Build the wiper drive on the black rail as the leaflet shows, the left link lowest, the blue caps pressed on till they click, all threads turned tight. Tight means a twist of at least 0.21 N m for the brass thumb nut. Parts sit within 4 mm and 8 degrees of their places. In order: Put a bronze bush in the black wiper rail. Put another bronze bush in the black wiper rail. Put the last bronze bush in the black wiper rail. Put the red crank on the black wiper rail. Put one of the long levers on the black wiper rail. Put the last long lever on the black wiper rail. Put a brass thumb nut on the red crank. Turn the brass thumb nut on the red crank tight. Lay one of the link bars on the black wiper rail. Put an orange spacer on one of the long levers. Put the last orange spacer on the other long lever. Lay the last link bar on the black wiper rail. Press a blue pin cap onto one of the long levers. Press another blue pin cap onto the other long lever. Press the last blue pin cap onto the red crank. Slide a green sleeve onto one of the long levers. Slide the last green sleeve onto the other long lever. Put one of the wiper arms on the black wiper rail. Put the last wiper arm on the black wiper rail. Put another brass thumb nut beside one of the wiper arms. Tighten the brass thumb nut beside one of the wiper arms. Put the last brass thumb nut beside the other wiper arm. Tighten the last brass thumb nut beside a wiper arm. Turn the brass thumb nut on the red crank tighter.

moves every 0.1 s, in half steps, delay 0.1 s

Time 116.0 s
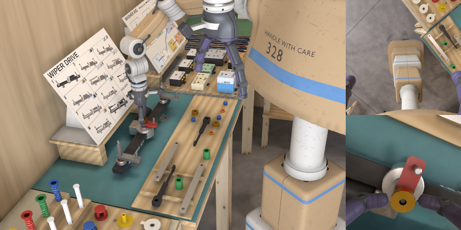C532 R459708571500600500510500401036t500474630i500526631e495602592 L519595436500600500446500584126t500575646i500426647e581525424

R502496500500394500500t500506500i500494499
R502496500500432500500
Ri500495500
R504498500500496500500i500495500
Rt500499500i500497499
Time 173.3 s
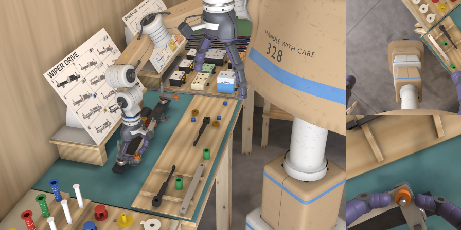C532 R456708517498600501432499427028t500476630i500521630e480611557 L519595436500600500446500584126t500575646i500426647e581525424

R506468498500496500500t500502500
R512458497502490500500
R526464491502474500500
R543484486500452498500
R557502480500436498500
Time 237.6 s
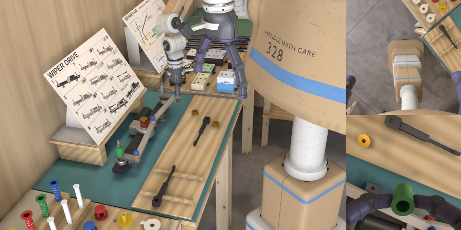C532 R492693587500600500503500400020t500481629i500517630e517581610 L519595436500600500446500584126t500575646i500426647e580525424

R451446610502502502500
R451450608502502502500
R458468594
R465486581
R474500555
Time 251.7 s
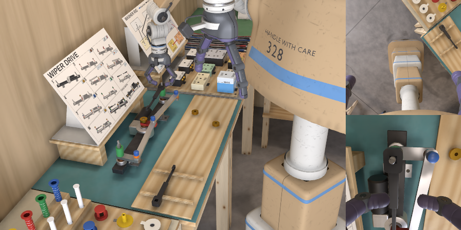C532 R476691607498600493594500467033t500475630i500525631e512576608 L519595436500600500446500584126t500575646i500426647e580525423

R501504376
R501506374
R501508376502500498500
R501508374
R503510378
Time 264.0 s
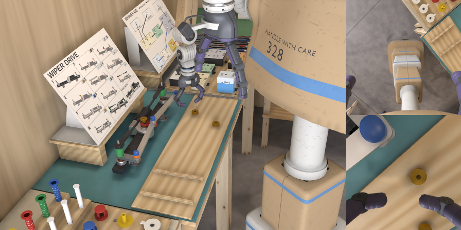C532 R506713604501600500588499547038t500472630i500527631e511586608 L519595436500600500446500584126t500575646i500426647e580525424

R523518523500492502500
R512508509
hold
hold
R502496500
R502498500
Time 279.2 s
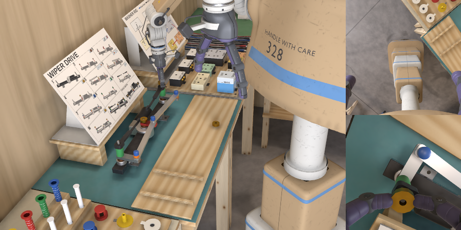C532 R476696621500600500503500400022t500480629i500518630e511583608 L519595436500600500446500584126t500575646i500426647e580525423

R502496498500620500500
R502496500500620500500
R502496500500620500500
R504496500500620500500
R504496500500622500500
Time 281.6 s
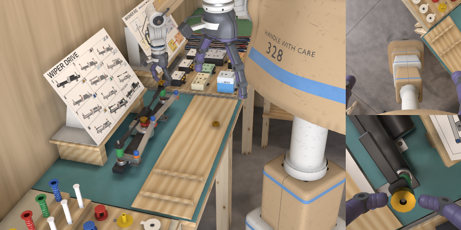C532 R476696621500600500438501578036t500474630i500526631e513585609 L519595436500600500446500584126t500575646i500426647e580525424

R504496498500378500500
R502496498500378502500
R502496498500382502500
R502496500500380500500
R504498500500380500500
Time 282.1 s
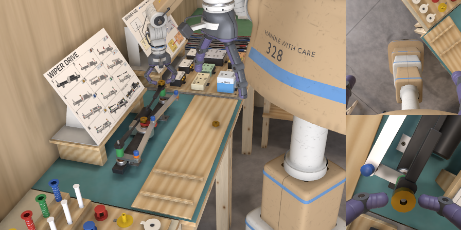C532 R476696621500600500402500480036t500474630i500526631e512583608 L519595436500600500446500584126t500575646i500426647e580525424

R504498498500382500500
R504496498500380500500
R504496498500380500500
R502496500500378502500
R502496498500380502500e498506500
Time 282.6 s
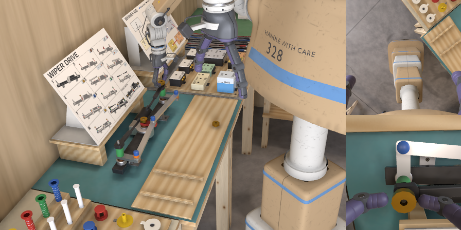C532 R476696621500600500473500404036t500474630i500526631e511582607 L519595436500600500446500584126t500575646i500426647e580525424

R504496498502382500500
R504496498502380500500
R504496500500380500500
R502496500500380500500
R502498498500382500500
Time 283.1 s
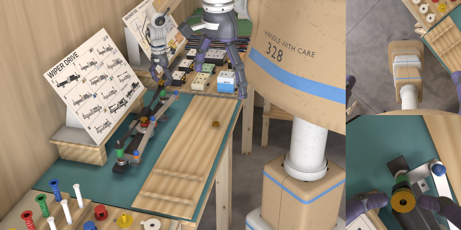C532 R476696621500600500574500433036t500474630i500526631e511582607 L519595436500600500446500584126t500575646i500426647e580525424

R504498498500382500500
R504496498500382500500
R504496500500380500500
R504496500500380502500
R502496498500382502500
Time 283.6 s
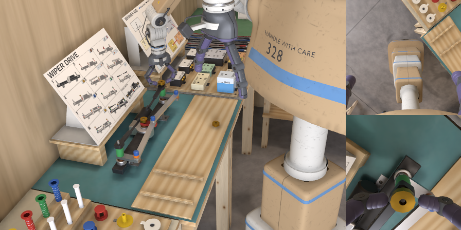C532 R476696621500600500594500535036t500474630i500526631e509581606 L519595436500600500446500584126t500575646i500426647e580525424

R502496498500380500500e500506502
R504496500500382500500
R502496500500380500500
R504498500500390500500t500507500i500495500
R504498498500428500500
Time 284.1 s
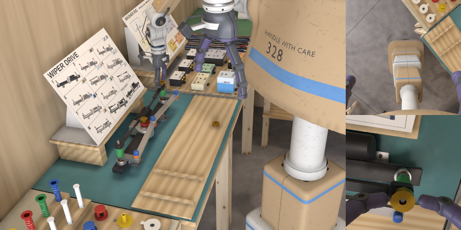C532 R476696621500600500512500599035t500474630i500526631e509581606 L519595436500600500446500584126t500575646i500426647e580525424

R504496498500474500500i500495500
Rt500498499i500495500
Rt500499499i500497499
Rt500504497i500492496
Rt500508496i500488494
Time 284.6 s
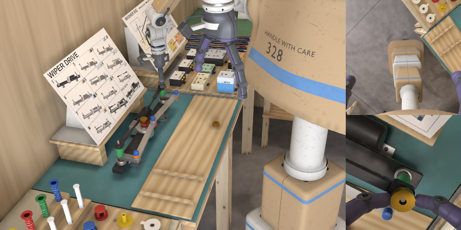C532 R476696621501600500491500600027t500477630i500520631e509581606 L519595436500600500446500584126t500575646i500426647e580525424

Rt500504498i500494497
Rt500506498i500492497
Rt500504499i500494498
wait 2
R502496498500548502500i500493497
R502496498500598502500
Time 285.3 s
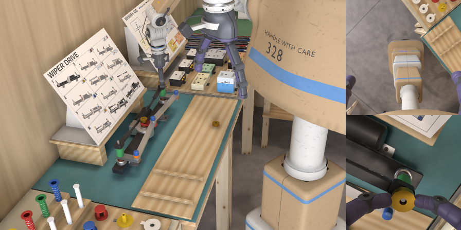C532 R476696621500600500495500600024t500479630i500520631e509580606 L519595436500600500446500584126t500575646i500426647e580525424

R504496498500618500500t500505498i500492496
R504496498500618500500t500506498i500490496
R504496498500618500500t500507497i500489495
R504496500500622500500t500507497i500487494
R504496500500620500500t500508496i500486493
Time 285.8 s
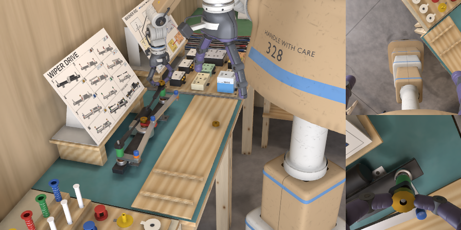C532 R476696621500600500585500553023t500480630i500519630e509581606 L519595436500600500446500584126t500575646i500426647e580525424

R504496498500622500500t500509495i500485492
R504496498500618500500
R504496498500620500500i500484492
R504496498500618500500t500510496
R504496500500620500500
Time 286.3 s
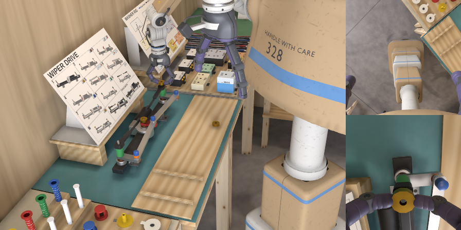C532 R476696621500600500586500448022t500480630i500519630e510581607 L519595436500600500446500584126t500575646i500426647e580525424

R502496500500622500500
R502496500500622500500
R504496500500620500500e502514504
R504496500500622500500
R504496500500618500500
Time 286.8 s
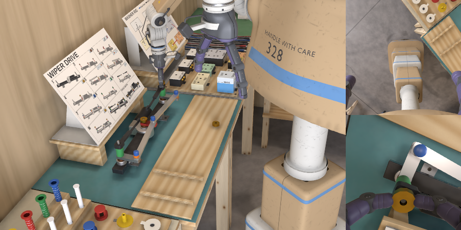C532 R476696621500600500492500400022t500480630i500519630e511582607 L519595436500600500446500584126t500575646i500426647e580525424

R504496500500620500500
R504496500500618500500
R504496500500622500500
R504496500500620500500
R504496500500622500500
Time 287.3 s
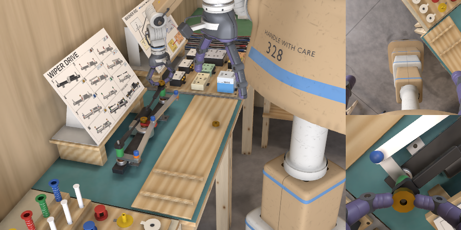C532 R476696621500600500408500462022t500481630i500519630e512583608 L519595436500600500446500584126t500575646i500426647e580525424

R504496500500622502500
R504496500500618502500
R504496500500620502500
R504496500500612500500t500507497i500488494
R504496500500570500500t500502499i500495498
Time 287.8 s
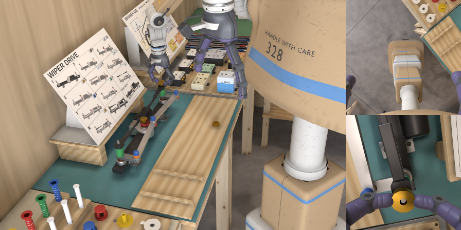C532 R476696621500600500424500565022t500480630i500519630e512584608 L519595436500600500446500584126t500575646i500426647e580525424

R504496498500530500500t500499500i500501500
Rt500497500i500503500
Rt500495500i500505500
Rt500494500i500505500
Rt500497500
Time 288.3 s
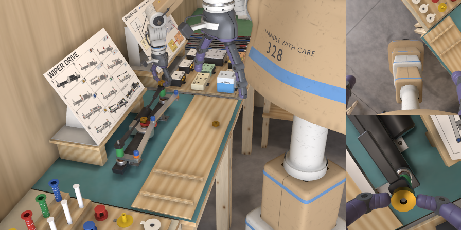C532 R476696621501600500440500580031t500476630i500523631e512584608 L519595436500600500446500584126t500575646i500426647e580525424

Ri500502500
hold
R502496500500472502500e500508500
R502496500500426500500
R504496500500392500500
R504496498500382500500
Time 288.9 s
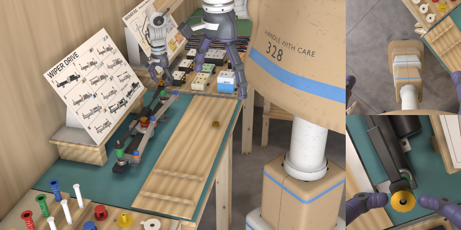C532 R476696621500600500422500563035t500474630i500526631e513584608 L519595436500600500446500584126t500575646i500426647e580525424

R504496498500380500500
R502498498500380500500
R502498498500382500500
R504496498500382500500
R504496498500380500500
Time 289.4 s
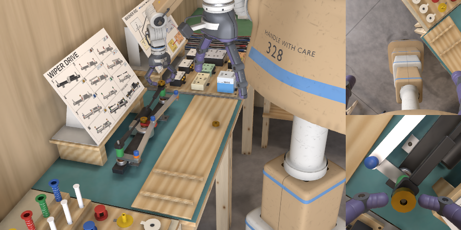C532 R476696621500600500409500460035t500474630i500526631e512583608 L519595436500600500446500584126t500575646i500426647e580525424

R504496500500380500500
R502496500500382500500
R502496498500382500500
R504496498500382500500
R504496498500382500500e500506500 Le494502506
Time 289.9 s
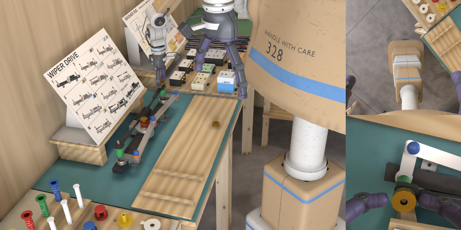C532 R476696621500600500495500400035t500474630i500526631e511582607 L519595436500600500446500584126t500575646i500426647e580525424

R504496500500380500500
R502496500500380500500
R504498500500382500500
R502496498500380502500
R504496498500382502500
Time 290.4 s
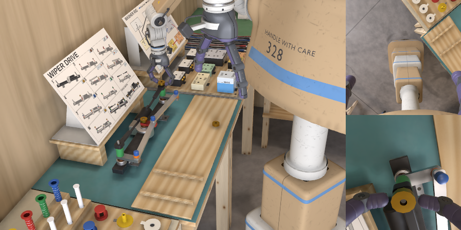C532 R476696621501600500587499450035t500474630i500526631e510582607 L519595436500600500446500584126t500575646i500426647e580525423

R504496500500380500500
R504496498500380500500
R502496498500378500500
R502496500500378502500
R504498498500382502500
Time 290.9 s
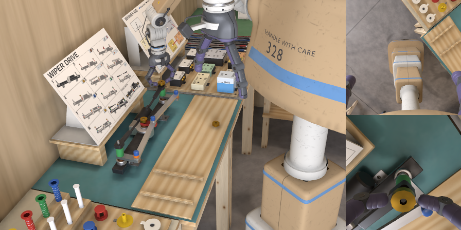C532 R476696621500600500584500555035t500474630i500526631e509581606 L519595436500600500446500584126t500575646i500426647e580525423

R504496498500380500500
R504496500500382500500
R504496500500406500500t500506500i500495500
R504496500500452500500
R502496498i500495500
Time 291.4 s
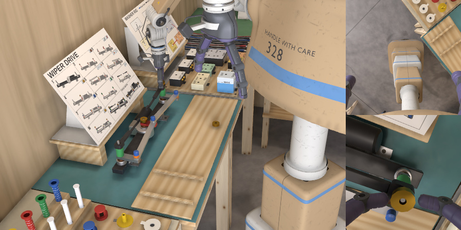C532 R476696621500600500496500600033t500475630i500525631e508580606 L519595436500600500446500584126t500575646i500426647e580525423

Rt500498500i500495500
Rt500499499i500497499
Rt500504497i500491496
Rt500508495i500488493
Rt500504498i500493496
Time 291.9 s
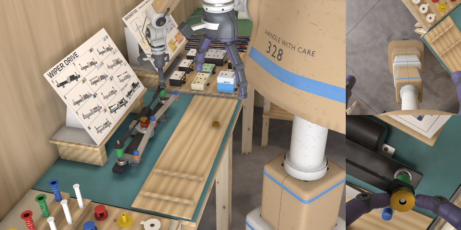C532 R476696621501600500491500600027t500477630i500520631e508580606 L519595436500600500446500584126t500575646i500426647e580525423

Rt500502499i500495498
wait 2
Rt500503499i500494497
Rt500504498i500492496
R504496498500526502500t500506498i500490495
R504496498500572502500t500506497i500489494
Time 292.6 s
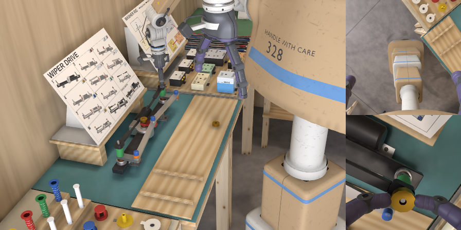C532 R476696621500600500493500600025t500478629i500520630e508580606 L519595436500600500446500584126t500575646i500426647e580525423

R504496498500606500500t500507497i500487494
R504496498500616500500i500487494e504514504
R504496498500622500500t500509497i500485493
R504496498500622500500
R504496498500618500500
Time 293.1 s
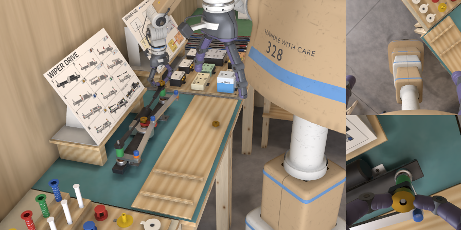C532 R476696621500600499579501561023t500480629i500519630e510581607 L519595436500600500446500584126t500575646i500426647e580525423

R502496498500622500500
R504496500500620498500
R504496500500618498500
R504496500502618500500
R504496500502618500500
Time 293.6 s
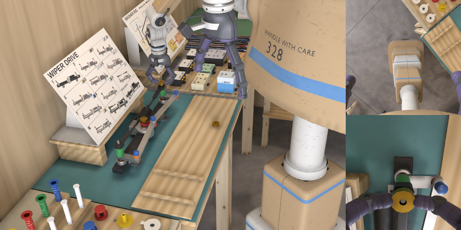C532 R476696621500600500590500457023t500480629i500519630e510582607 L519595436500600500446500584126t500575646i500426647e580525423

R504496500500618500500
R502496500500622500500
R504496500500620500500
R504496500500622500500
R504496500500620500500e502512504
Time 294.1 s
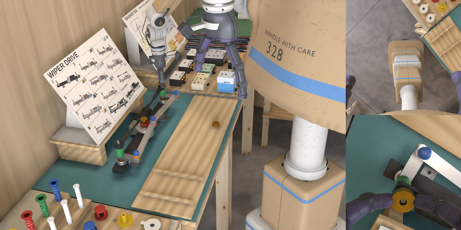C532 R476696621500600500503500400023t500480630i500519630e510582607 L519595436500600500446500584126t500575646i500426647e580525423

R504496500500620500500
R504496500500620502500
R504496500500622502500
R504496500500622500500
R504496500500618500500
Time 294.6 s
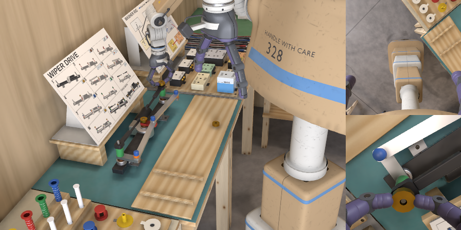C532 R476696621500600500412500452022t500480630i500519630e512583608 L519595436500600500446500584126t500575646i500426647e580525424

R504496500500620500500
R504496500500622502500
R504496498500620502500
R504496498500620502500
R504496500498594500500t500504498i500492497
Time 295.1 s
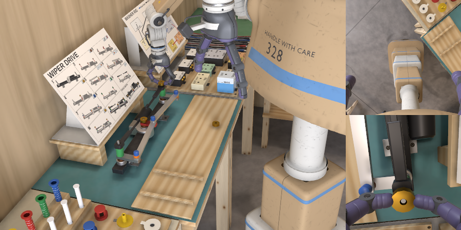C532 R476696621500600500417500556022t500480630i500519630e512584608 L519595436500600500446500584126t500575646i500426647e580525424

R504496500500550500500t500499500i500499500
Rt500498500i500502500
Rt500496500i500504500
Rt500495501i500505500
Rt500496500i500505500
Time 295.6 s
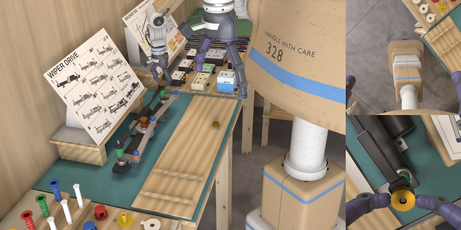C532 R476696622500600500440500580029t500476630i500522630e512584608 L519595436500600500446500584126t500575646i500426647e580525424

Rt500498500i500503500
hold
hold
R502496496
hold
hold
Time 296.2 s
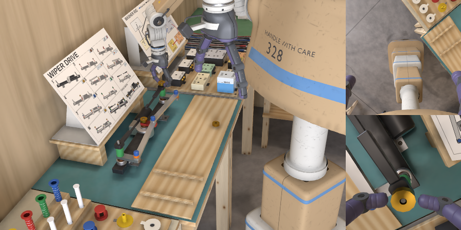C532 R476696621500600500440500580036t500473630i500525631e512584608 L519595436500600500446500584126t500575646i500426647e580525424

hold
R504496500500452500500
R504496500500402500500
R504498498500382500500
R502498498498378500500
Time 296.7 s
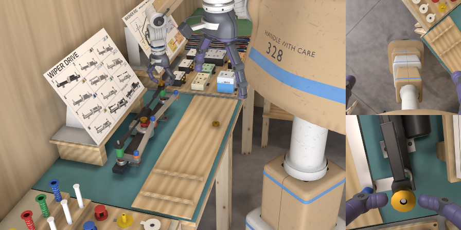C532 R476696621500600500411500545036t500473630i500525631e512584608 L519595436500600500446500584126t500575646i500426647e580525424

R502496498498380500500
R504496498500382500500
R504496500500382500500
R504496500500382500500
R504496498500380502500
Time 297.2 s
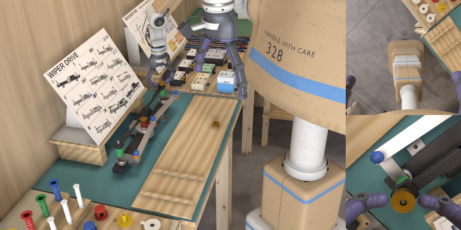C532 R476696621501600500419500441036t500473630i500525631e511583607 L519595436500600500446500584126t500575646i500426647e580525424

R502496498500378502500
R504496500500380500500
R502496498500382500500
R502496498500380500500
R504496498500380500500
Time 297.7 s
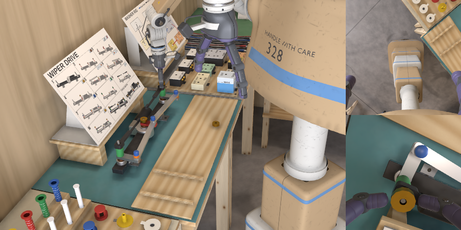C532 R476696621500600500516500401036t500473630i500525631e510582607 L519595436500600500446500584126t500575646i500426647e580525424

R504498498500380500500
R504496500500380502500e498504500
R502496500500378502500
R502496500500378502500
R506498498502380500500
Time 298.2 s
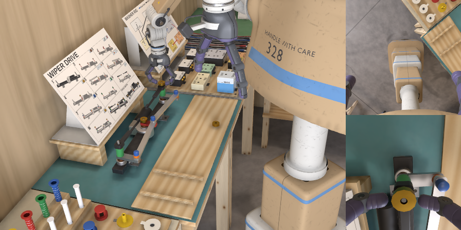C532 R476696621500600500595500470036t500473630i500525631e510581607 L519595436500600500446500584126t500575646i500426647e580525424

R504496498502380500500
R502496498500380500500
R502496500500380500500
R504496500500382500500
R504496500500382500500
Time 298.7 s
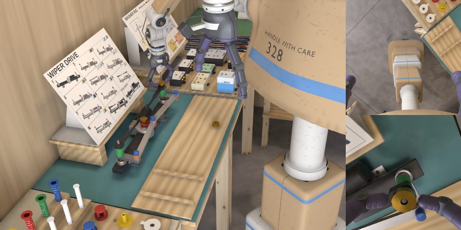C532 R476696621500600500570500571036t500473630i500525631e508581606 L519595436500600500446500584126t500575646i500426647e580525424

R504496498500380500500
R504496498500390502500t500507500i500495500
R504496498500428502500
R502498500500474500500i500495500
Rt500498500i500499500
